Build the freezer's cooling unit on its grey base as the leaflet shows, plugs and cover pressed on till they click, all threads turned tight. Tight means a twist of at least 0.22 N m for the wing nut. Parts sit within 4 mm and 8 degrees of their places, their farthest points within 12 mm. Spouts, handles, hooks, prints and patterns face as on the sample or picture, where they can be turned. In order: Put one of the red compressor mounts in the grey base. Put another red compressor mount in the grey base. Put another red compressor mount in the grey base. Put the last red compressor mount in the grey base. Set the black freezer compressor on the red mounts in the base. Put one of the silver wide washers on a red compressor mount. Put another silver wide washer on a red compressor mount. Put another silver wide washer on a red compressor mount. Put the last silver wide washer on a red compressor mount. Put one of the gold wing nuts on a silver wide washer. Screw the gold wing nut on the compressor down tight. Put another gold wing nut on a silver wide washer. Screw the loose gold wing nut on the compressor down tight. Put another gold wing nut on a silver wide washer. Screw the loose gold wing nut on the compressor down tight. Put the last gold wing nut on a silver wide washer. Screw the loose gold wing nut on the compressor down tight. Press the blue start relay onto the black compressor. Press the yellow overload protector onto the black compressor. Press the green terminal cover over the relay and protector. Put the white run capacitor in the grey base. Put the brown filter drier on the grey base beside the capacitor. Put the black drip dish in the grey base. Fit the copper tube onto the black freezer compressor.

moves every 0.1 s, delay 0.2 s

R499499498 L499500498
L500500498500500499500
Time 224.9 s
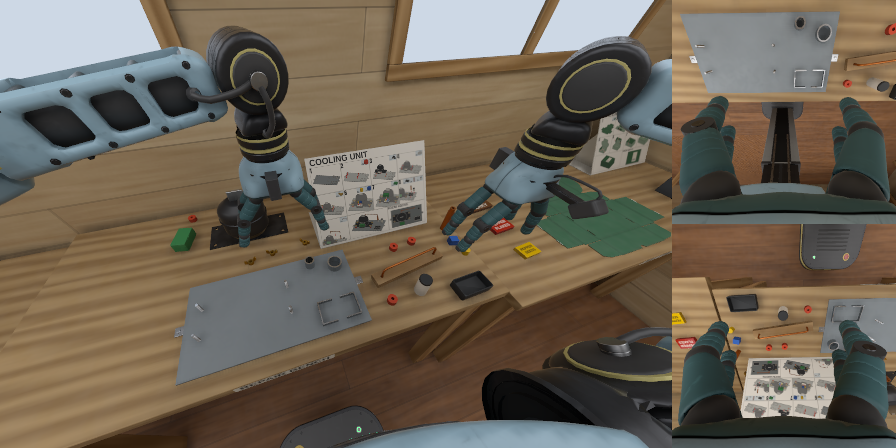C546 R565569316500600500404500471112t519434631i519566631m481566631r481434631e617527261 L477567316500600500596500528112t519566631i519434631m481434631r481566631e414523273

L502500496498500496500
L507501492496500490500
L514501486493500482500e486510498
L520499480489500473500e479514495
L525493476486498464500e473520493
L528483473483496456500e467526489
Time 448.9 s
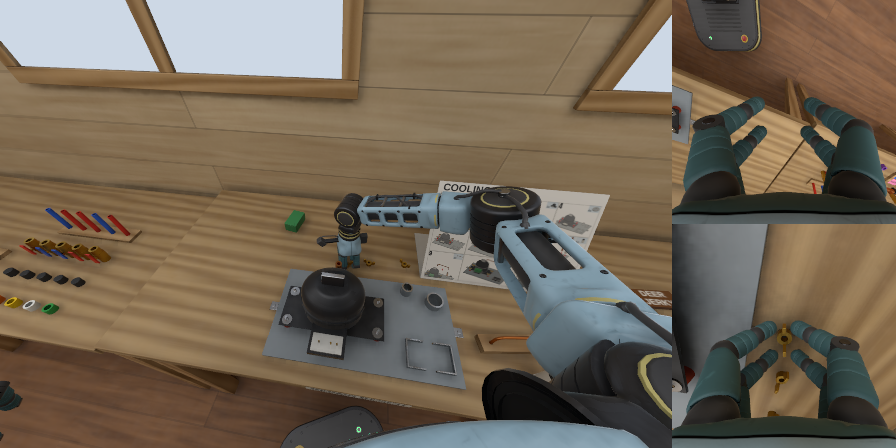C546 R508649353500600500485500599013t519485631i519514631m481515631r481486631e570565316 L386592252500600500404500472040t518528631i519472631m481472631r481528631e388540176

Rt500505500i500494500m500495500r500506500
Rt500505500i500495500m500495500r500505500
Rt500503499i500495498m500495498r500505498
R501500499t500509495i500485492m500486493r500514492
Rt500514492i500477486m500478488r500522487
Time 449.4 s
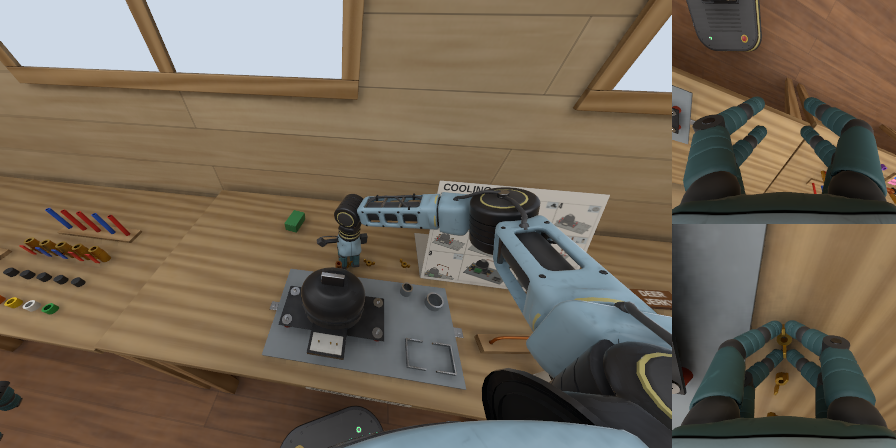C546 R508649353500600500485500599001t519492632i519508632m481510632r481492632e569566316 L386592253500600500404500472040t518528631i519472631m481472631r481528631e388540176

Rt500515491i500476485m500477486r500523486
R501495499t500515492
R501488499i500477486m500478487
R500473499
R501456499
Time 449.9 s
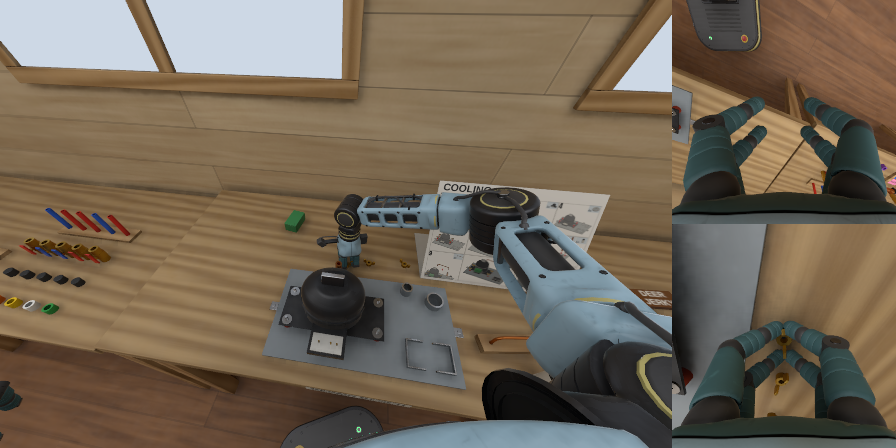C546 R508649353500600500485500599000t519492630i519506631m481508631r481494631e570565316 L386592252500600500404500472040t518528631i519472631m481472631r481528631e388540176

R500441493500498499500
R500433483500495499500e515469499
R499433470500491500500e518468497
R499435460499488500500
R499438453499486500500
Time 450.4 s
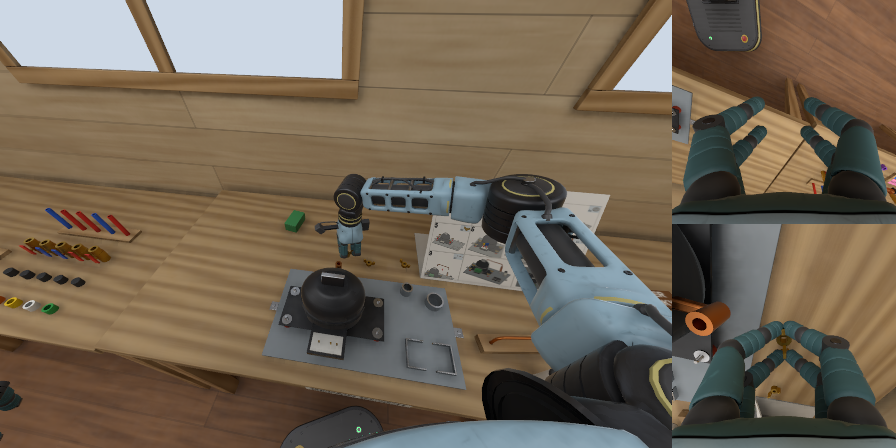C546 R508630351500600501483499598000t519492630i519506631m481508631r481494631e574558316 L386592252500600500404500472040t518528631i519472631m481472631r481528631e388540176

R499441449499485499500
R499444447499484499500
R499447448499485499500
R499453452499486500500
R499460459498488500500e501482497
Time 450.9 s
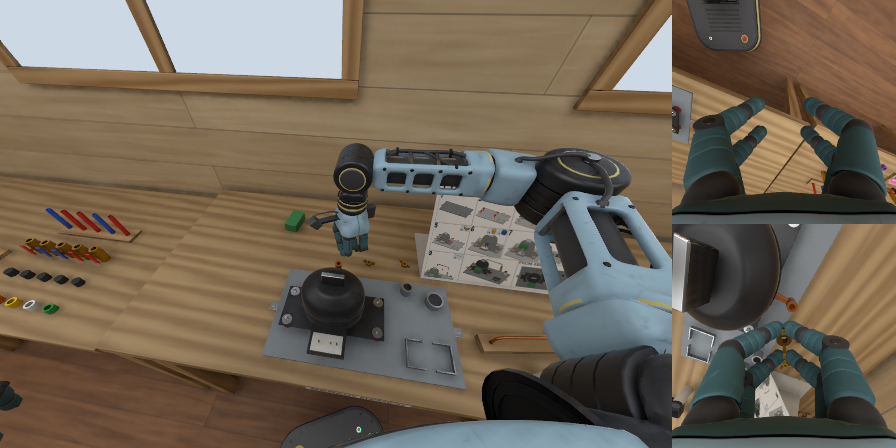C546 R507602331500600501461499592000t519492630i519506631m481508631r481494631e582545313 L386592253500600500404500472040t518528631i519472631m481472631r481528631e388540176

R500470468498490500500
R500479477498493499500
R501487486499496499500
hold
hold
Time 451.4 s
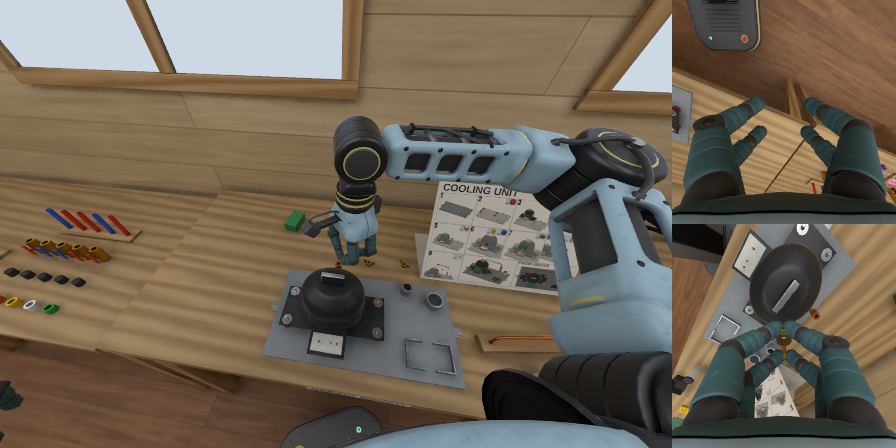C546 R506588317500600501448499586000t519492630i519506631m481508631r481494631e583540312 L386592253500600500404500472040t518528631i519472631m481472631r481528631e388540176

hold
hold
B500503500
B501513500
B503527501
B504541501
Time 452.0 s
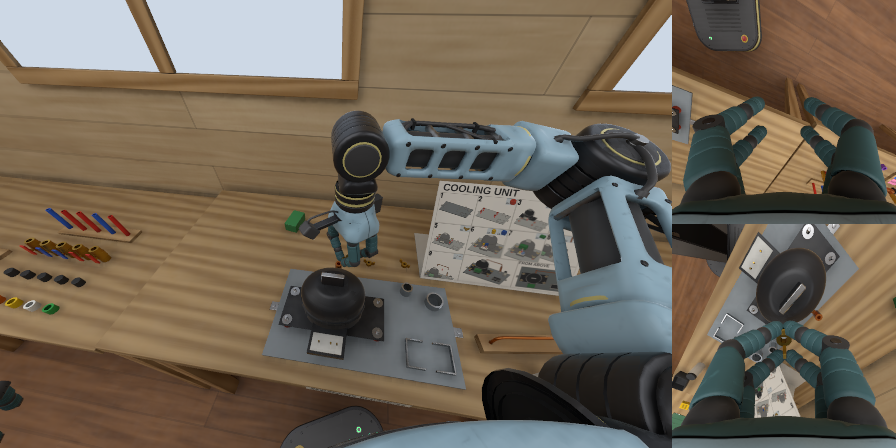C546 R506587315500600500447500585000t519492630i519506631m481508631r481494631e582539312 L386592253500600500404500472040t518528631i519472631m481472631r481528631e388540176

B505550502
B505554502
B505554502
B505549501
B504540501
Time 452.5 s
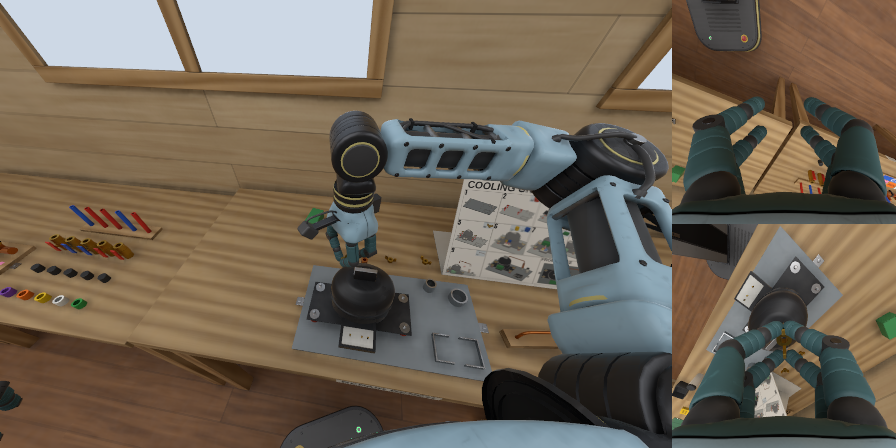C546 R506587315500600500447500585000t519492630i519506631m481508631r481494631e582539312 L386592253500600500404500471040t518528631i519472631m481472631r481528631e388540176

B503527501
B501513500
hold
hold
hold
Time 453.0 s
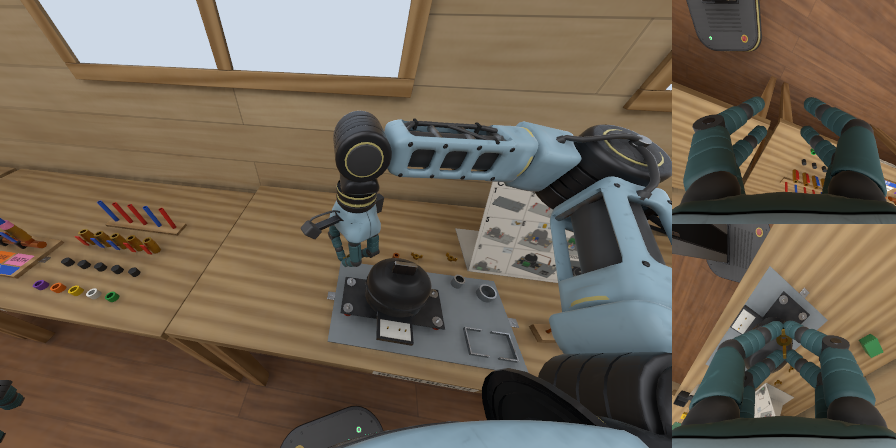C546 R507587315501600500447500585000t519492630i519506631m481508631r481494631e585539312 L387592253500600500404500472040t518528631i519472631m481472631r481528631e390540176

hold
hold
Rt500514493r500523486
hold
hold
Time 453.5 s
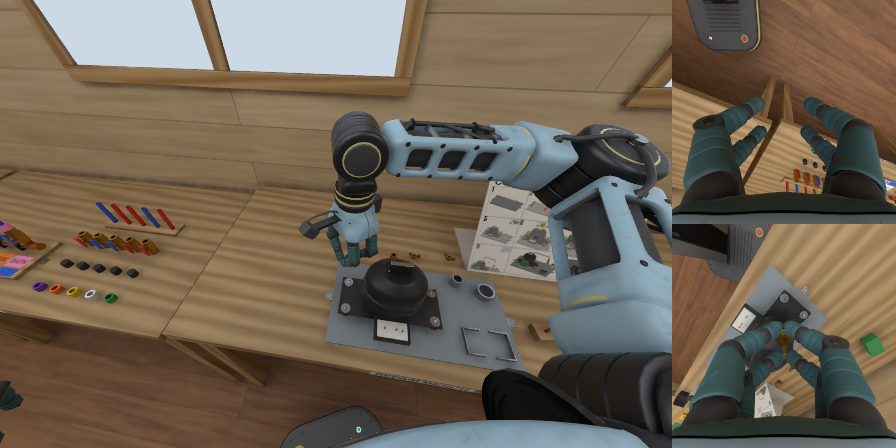C546 R506587315500600500447500585000t519492630i519506631m481508631r481494631e583539312 L386592253500600500404500472040t518528631i519472631m481472631r481528631e388540176

R503507499
R503517499
R502536500
R503552500500500501500
R503565500
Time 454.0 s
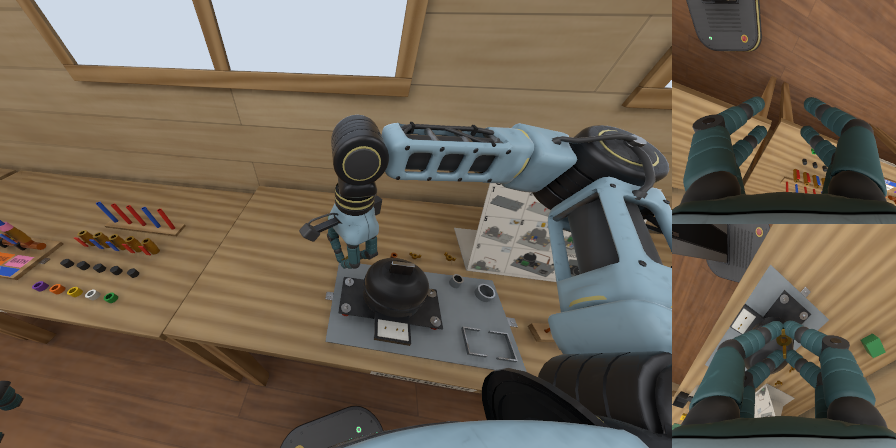C546 R506589315500600500447500585000t519492630i519506631m481508631r481494631e582540312 L386592253500600500404500472040t518528631i519472631m481472631r481528631e388540176

R503571499e500528502
R502572498e497528501
R501569498e495527502
R501561498e493523502
R501550499e494521501
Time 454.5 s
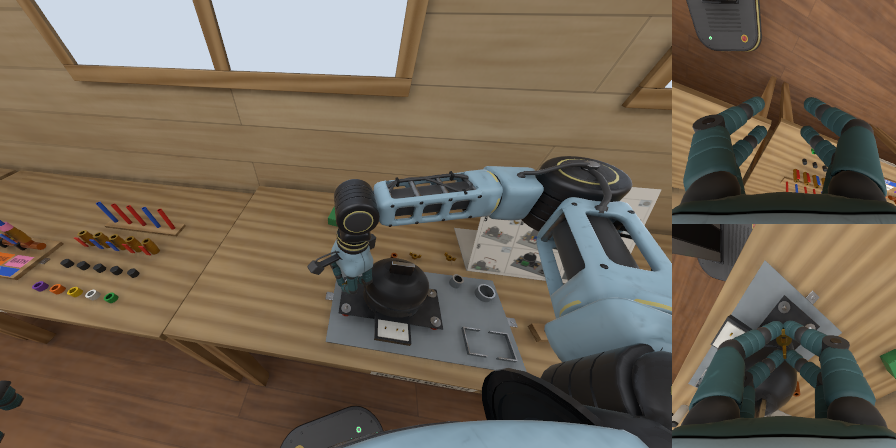C546 R507616315500600500447500585000t519492630i519506631m481508631r481494631e583551313 L386592253500600500404500472040t518528631i519472631m481472631r481528631e388540176

R501535499e496516500
R501523499e497511500
R501512499
hold
hold
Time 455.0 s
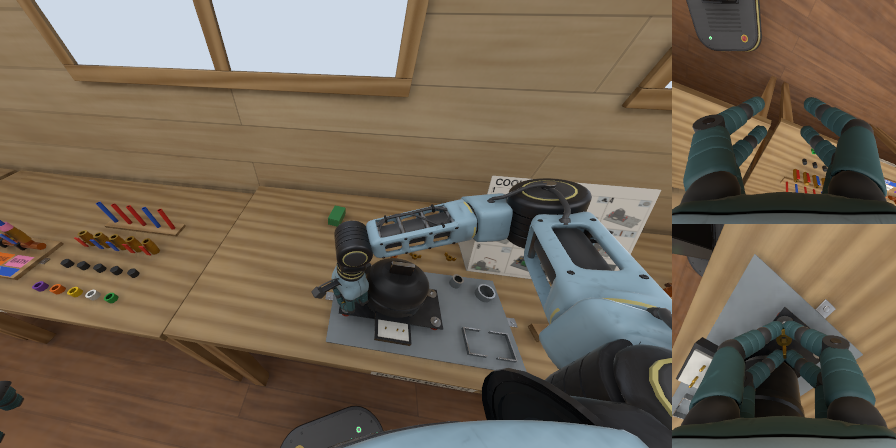C546 R507637315500600500447500585000t519492630i519506631m481508631r481494631e581560314 L386592253500600500404500472040t518528631i519472631m481472631r481528631e388541176

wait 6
R501500499
R499500499
R499501498
R499501498
R500502498
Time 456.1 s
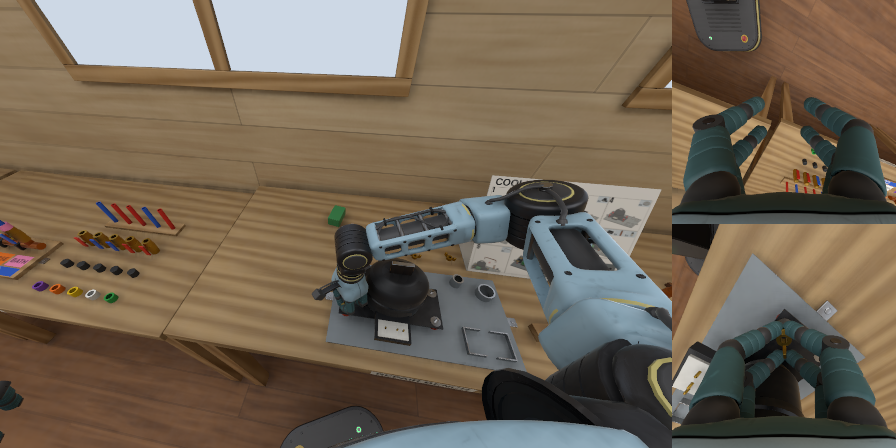C546 R507637315499600500447500585000t519492630i519506631m481508631r481494631e581560314 L386592253500600500404500472040t518528631i519472631m481472631r481528631e388540176

R500502499
hold
R501502500
R502502500
hold
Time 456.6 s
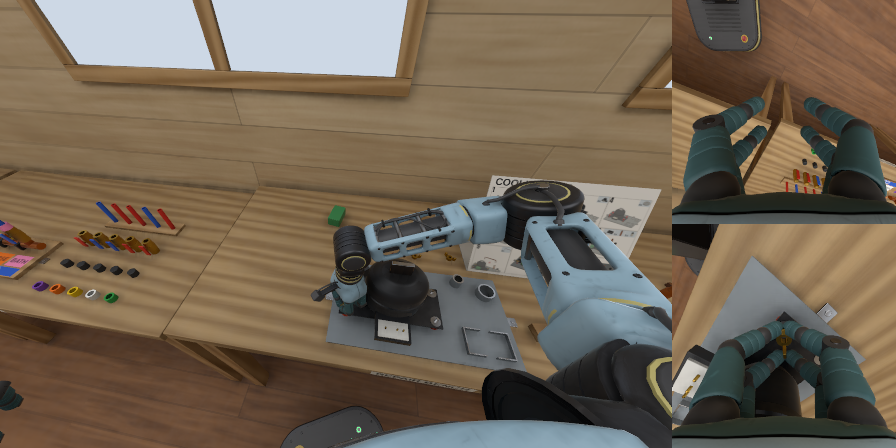C546 R506638315499600500447500585000t519492630i519506631m481508631r481494631e580561314 L386592253500600500404500472040t518528631i519472631m481472631r481528631e388540176

R502501500
R502502500
hold
R501503499
R501503499
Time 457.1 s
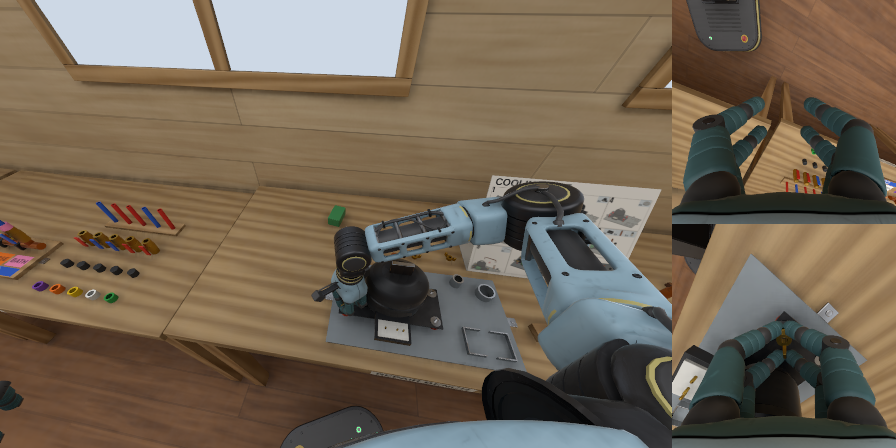C546 R507639315499600500447500585000t519492630i519506631m481508631r481494631e580561314 L386592253500600500404500472040t518528631i519472631m481472631r481528631e388540176

R501504499
R501503499
R501504499
R501504499t500513494m500477487
R501504500
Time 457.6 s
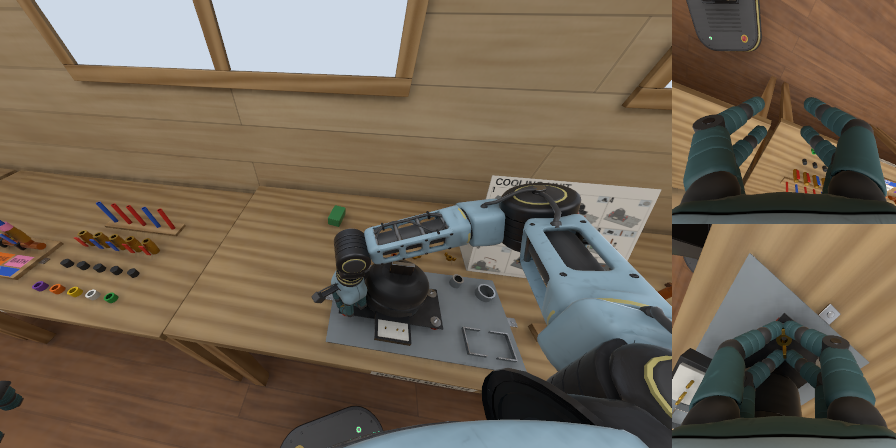C546 R506640315499600500447500585000t519492630i519506631m481508631r481494631e580562314 L386592253500600500404500472040t518528631i519472631m481472631r481528631e388540176

hold
R502502499
hold
hold
R502502499500509500500
R502502499500518500500
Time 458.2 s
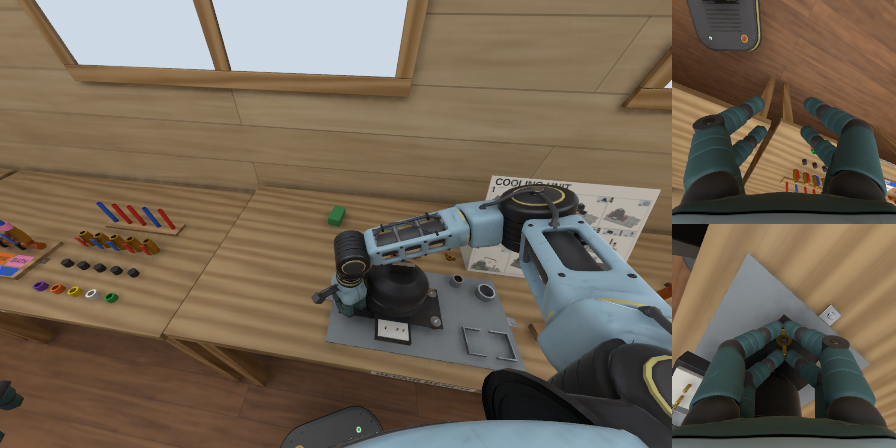C546 R506641315499600500447500585000t519492630i519506631m481508631r481494631e580562314 L386592253500600500404500472040t518528631i519472631m481472631r481528631e388540176

R502502499500531500500
R502502499500539500500e501504499
R502502499500544500500
R502502499500543500500
R502502499500535500500
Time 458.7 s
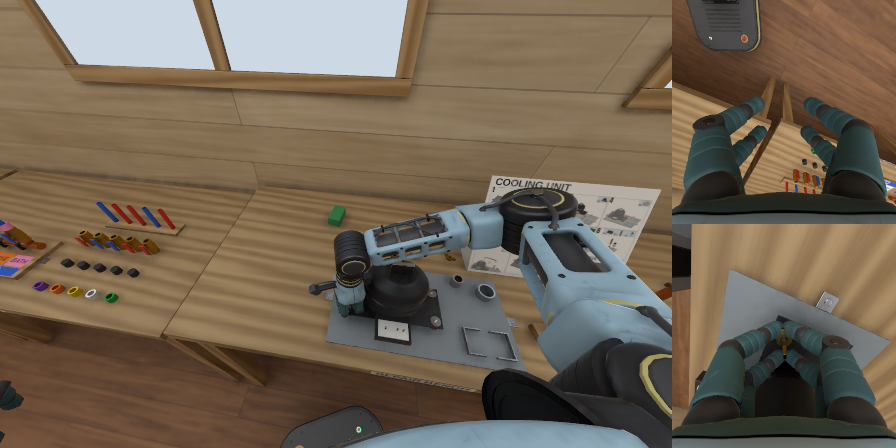C546 R507641315500600500480500598000t519492631i519506631m481508631r481494631e580563314 L386592253500600500404500472040t518528631i519472631m481472631r481528631e388540176

R502502499500526500500t500510495i500482490m500482490r500517490
R502501499500515500500t500503498i500494497m500494497r500506497
Rt500499500i500501500m500501500r500499500
R502500499t500497500i500503500m500503500r500497500
R502498499t500499500i500501500m500501500r500499500
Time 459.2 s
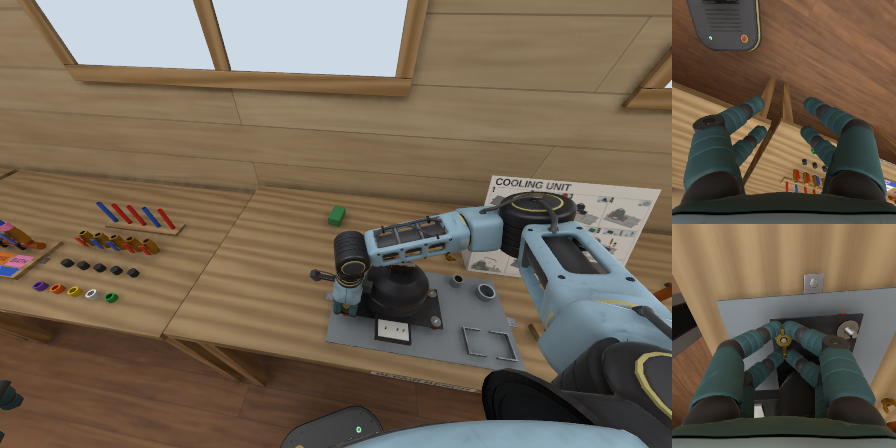C546 R507641315500600500522500598000t519490631i519507631m481509631r481493631e580565313 L386592253500600500404500472040t518528631i519472631m481472631r481528631e388540176

R502492499t500498500i500503500m500502500r500497500
R501485499501501498500t500491500i500511500m500509500r500489500
R500483497503506492500t500480500i500522500m500520500r500478500
R499485495505511485500e471490512
R498490493505514480500t500489500
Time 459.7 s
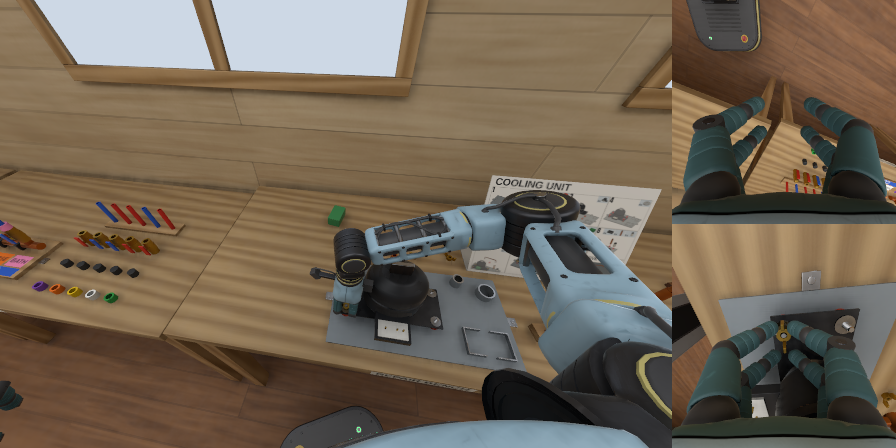C546 R507638315502600501524498597021t519480631i519517631m481518631r481483631e579564314 L386592253500600500404500472040t518528631i519472631m481472631r481528631e388540176

R498495493505515477500
R499498492504514476500
R499500493503513475500
R499502493501512476500e450505502
R499505493500511477500e452500500
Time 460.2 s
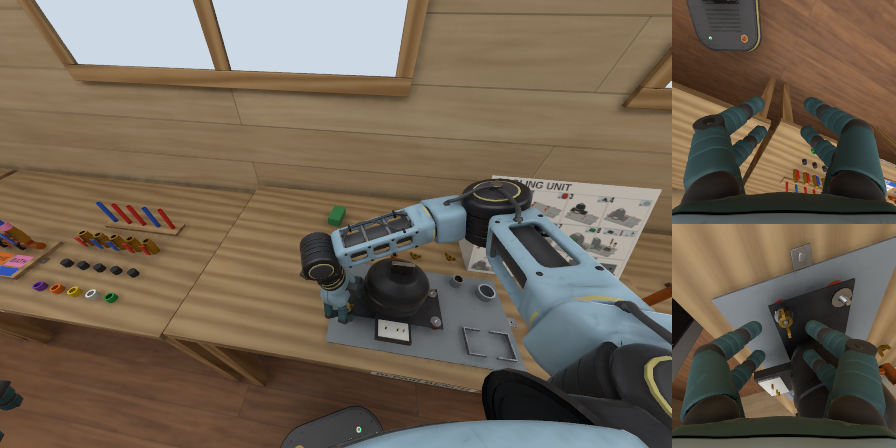C546 R507635312535594504540481590045t519469631i519531631m481531631r481469631e561563318 L386592253500600500404500472040t518528631i519472631m481472631r481528631e388540176

R499510494500509482500e461501498
R500514496500506487500
R501516498500504493500
R502515499
R502510499
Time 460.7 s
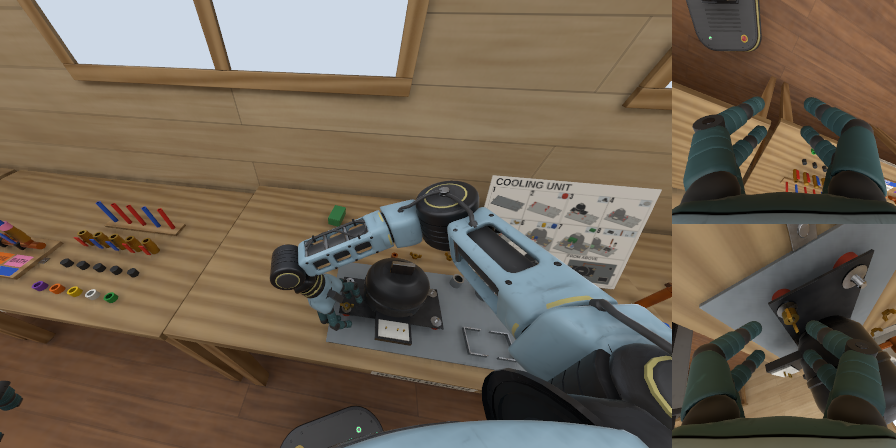C546 R507638310557582498545471584045t519469631i519531631m481531631r481469631e547564318 L387592253500600500404500472040t518528631i519472631m481472631r481528631e388540176

hold
hold
hold
R503500500
R506499499
R511499492
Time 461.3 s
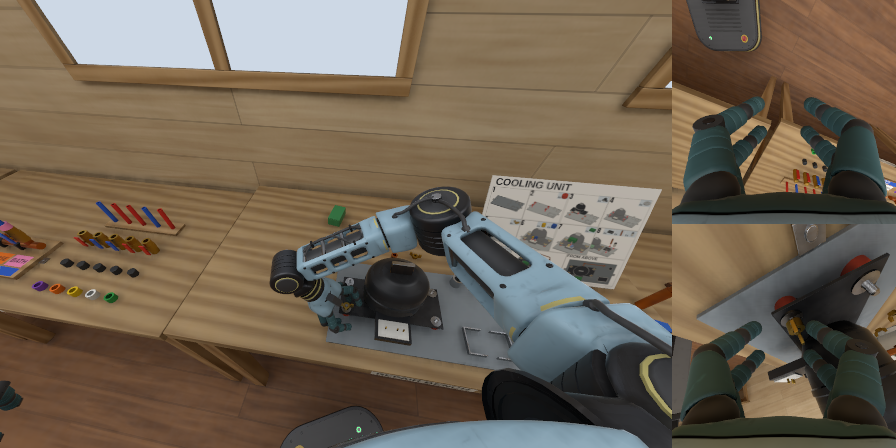C546 R507642310558581497546470584045t519469631i519531631m481531631r481469631e545566317 L387592253500600500404500472040t518528631i519472631m481472631r481528631e388540176

R513499485
R509500479
R501500477
R491500479
R484500483
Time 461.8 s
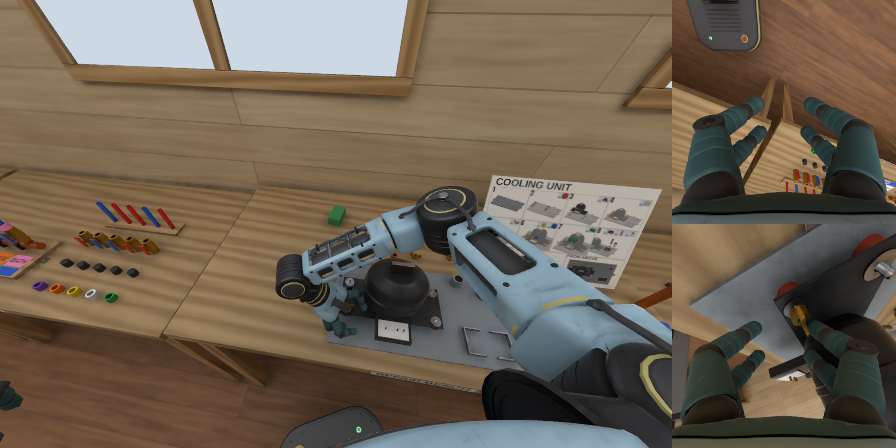C546 R510642305558582498546470584047t519469631i519533631m481531631r481469631e548567317 L386592253500600500404500472040t518528631i519472631m481472631r481528631e388540176

R479500492i500496500e478501496
R478500500i500494499e475496496
R480500509i500493499e477490497
R485500517i500493499e483490498
R493500522
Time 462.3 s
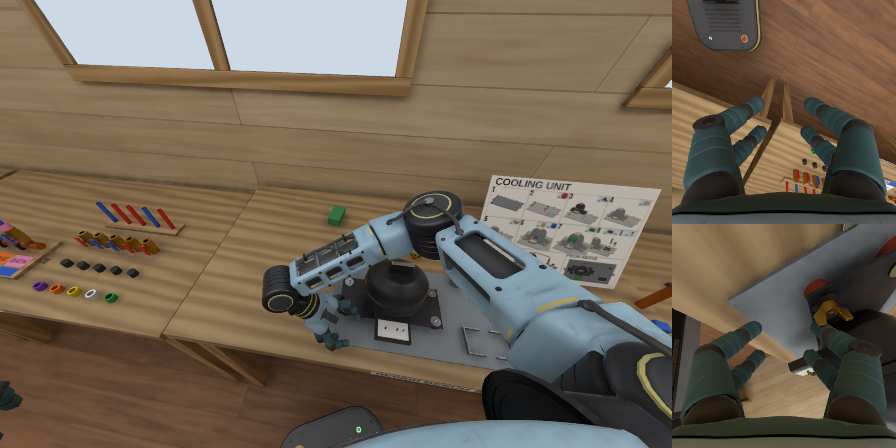C546 R504642301558581497546470584049t519469631i519535631m481531631r481469631e541568316 L386592253500600500404500472040t518528631i519472631m481472631r481528631e388540176

R502500523
R512500520i500502501
R519500515i500505501
R524500507i500507502
R525500499i500508502
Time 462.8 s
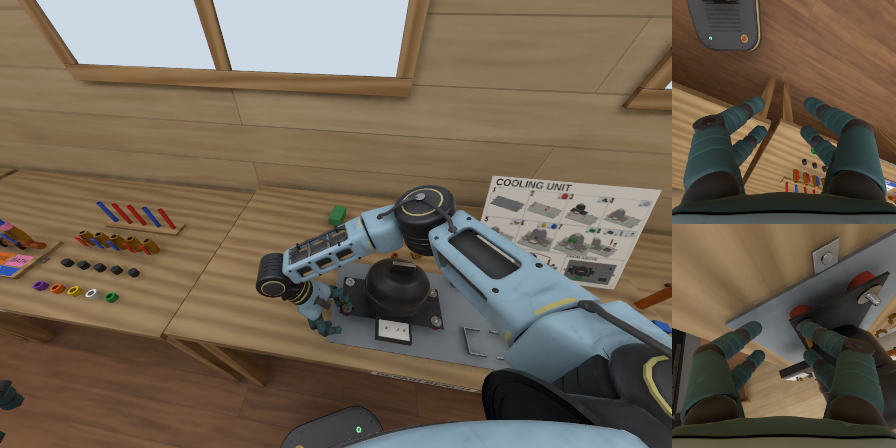C546 R502642310558581497546470584039t519469631i519524630m481531631r481469631e540564316 L387592253500600500404500472040t518528631i519472631m481472631r481528631e388540176

R523500490500500500500i500510502
R518500482i500508501
R509500477i500506500
R501500476
R491500479i500499500
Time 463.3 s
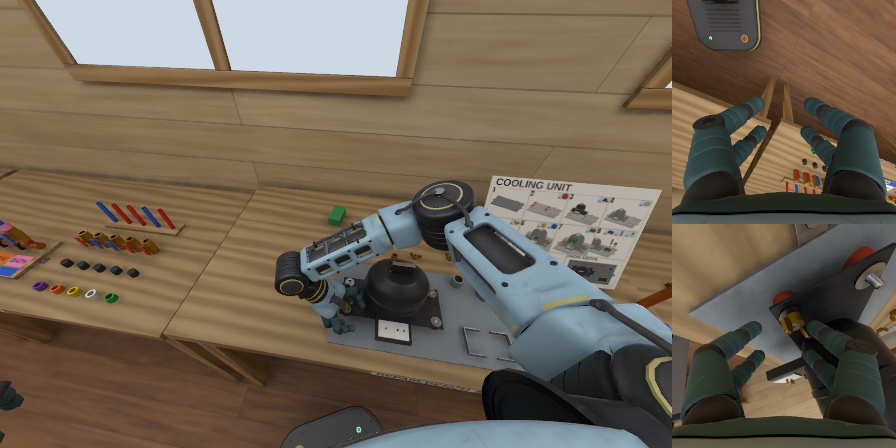C546 R510642308558582498545470584047t519469631i519533632m481531631r481469631e546564317 L387592253500600500404500472040t518528631i519472631m481472631r481528631e388540176

R484500483i500496500
R480500491i500494500
R478500499i500492499e477502495
R480500509i500490499
R483500516i500488499
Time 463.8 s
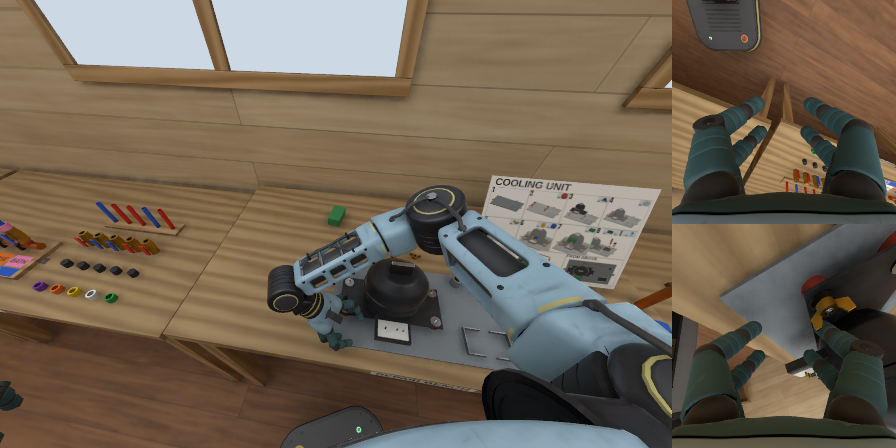C546 R506642301558581497546470584054t519469631i519539632m481531631r481469631e542566317 L386592253500600500404500472040t518528631i519472631m481472631r481528631e388540176

R492500521i500492499
R501500523
R511500520
R518500516i500504501
R523500508i500506502
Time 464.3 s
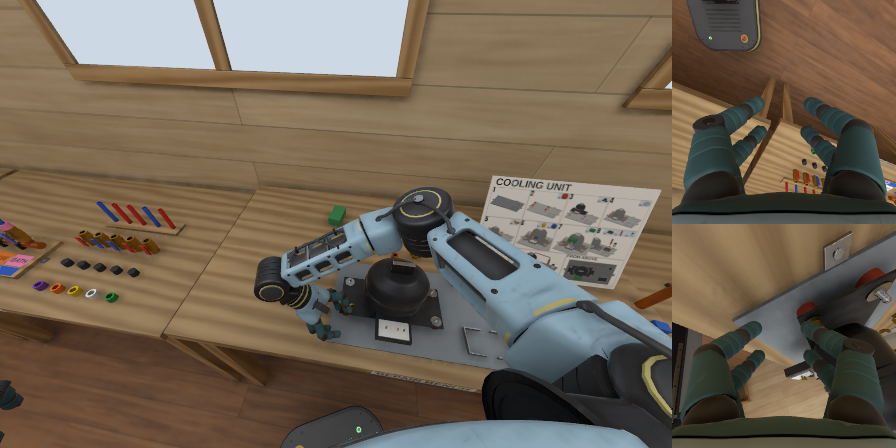C546 R501642308558581497546471584038t519469631i519523630m481531631r481469631e539565316 L387592253500600500404500472040t518528631i519472631m481472631r481528631e389540176

R525500500i500508502
R523500491i500510502
R520501483i500509501
R511500478i500507501e505498501
R502500476
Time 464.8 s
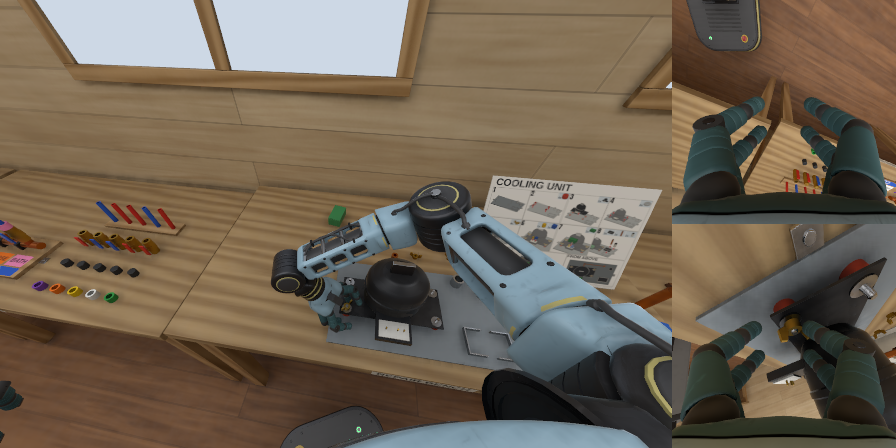C546 R508642310558582498545471584043t519469631i519528631m481531631r481469631e545564317 L387592253500600500404500472040t518528631i519472631m481472631r481528631e388540176

R492500478
R485500482i500497500
R480500490i500494499
R478499498i500492499
R479500507i500491499
